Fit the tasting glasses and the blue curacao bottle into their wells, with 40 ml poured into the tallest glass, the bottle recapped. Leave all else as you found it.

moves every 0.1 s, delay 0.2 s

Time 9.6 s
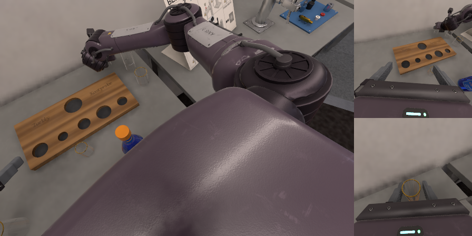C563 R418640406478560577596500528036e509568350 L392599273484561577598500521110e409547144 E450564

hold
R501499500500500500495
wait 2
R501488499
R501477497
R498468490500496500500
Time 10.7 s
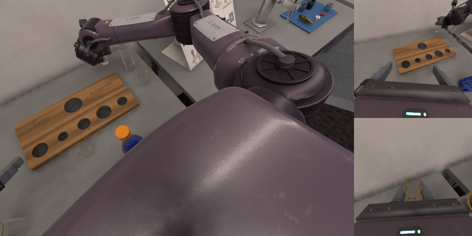C563 R416626399471560575593500536037e514563353 L392599273484561577598500521110e409547144 E450564

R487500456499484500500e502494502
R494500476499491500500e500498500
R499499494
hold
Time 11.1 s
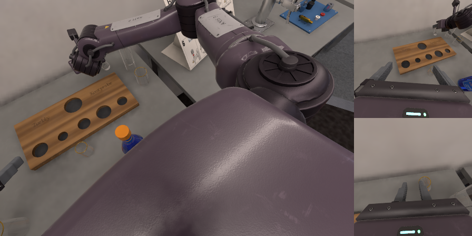C563 R410626380454560565582500558031e516560355 L392599273484561577598500521110e408547144 E450564

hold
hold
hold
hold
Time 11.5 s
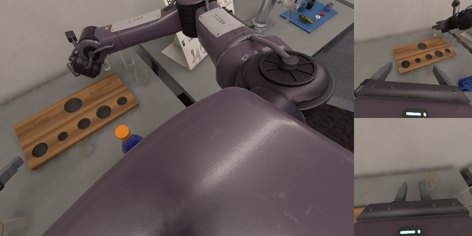C563 R409626380454561565581500558031e516560354 L392599273484561577598500521110e408547144 E450564

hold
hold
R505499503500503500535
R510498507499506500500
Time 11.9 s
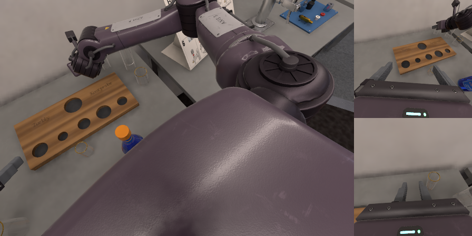C563 R409626380454561565581500558031e516560354 L392599273484561577598500521110e408547144 E450564

R514497511499509500500
R518496514499512499500
R519497515498513499500
R518497514498512499500
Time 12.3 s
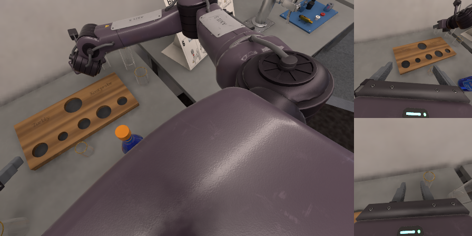C563 R415625385463562569588500547060e516562354 L392599273484561577598500521110e408547144 E450564

R515498511498510499500
R510498507499507499500
R505498504
R502499500500501500500
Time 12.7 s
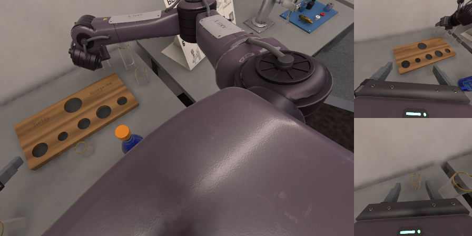C563 R421624389474564572594500534066e515565353 L392599273484561577598500521110e408547144 E450564

hold
hold
hold
R500508506
R498517514
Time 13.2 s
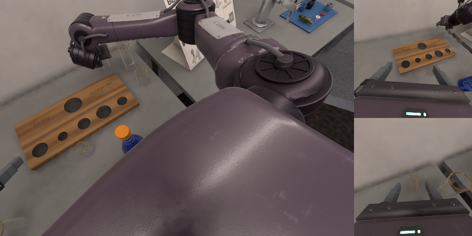C563 R421624390475564573595500532066e515565353 L392599273484561577598500521110e408547144 E450564

R496522518
R495524519
R496521516
R497515511500499501466
